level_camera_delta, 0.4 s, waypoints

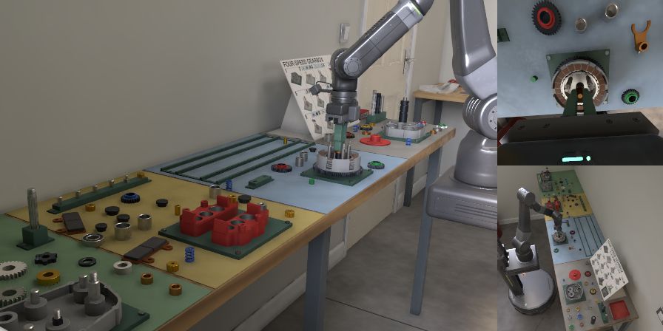R 259 351 1451, 0 100 0, 54 0 84, 10. Base. Camera 1283, 1 27 96, 100 -3 0

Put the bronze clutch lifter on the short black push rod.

R500500500500500500515 B500500500
